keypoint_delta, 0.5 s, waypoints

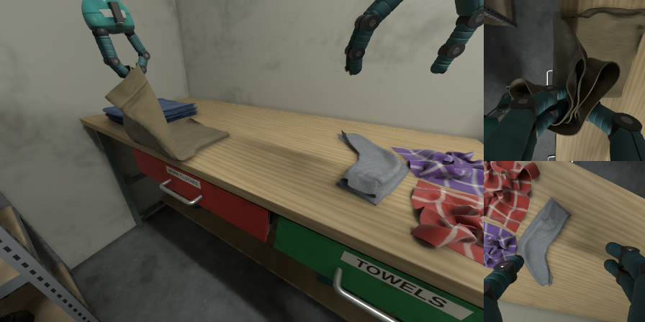R 231 1 298, 3 98 17, -99 0 17, 99, tips 0 -59 145, 12 58 147, -12 57 147. L -267 33 472, 7 99 10, 56 -12 82, 0, tips 0 17 145, 12 2 146, -12 1 146. Base. Head 35 30. Camera 1061, 0 50 87, 100 0 0

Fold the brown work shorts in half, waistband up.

R500500500505500499496500501t500500500i500500500m500500500 L531502546485503481485499480t500468482i500522486m500522486 B500500500
